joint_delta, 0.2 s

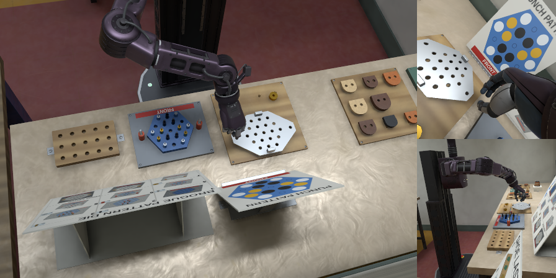R joints 92 35 -106 106 58 -62 72, 519 -60 897, -13 -1 -99, 98 18 -13, 14, tips 13 27 103, 19 52 104, 5 55 104, -8 34 54, -18 33 49. Torso joints 646. Base. Camera 964 -362 1908, -38 20 -90, 29 95 9

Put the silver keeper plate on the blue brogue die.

R499367513317610475464498t499499501i501501501m500500500r500500500l500500500 B500500500
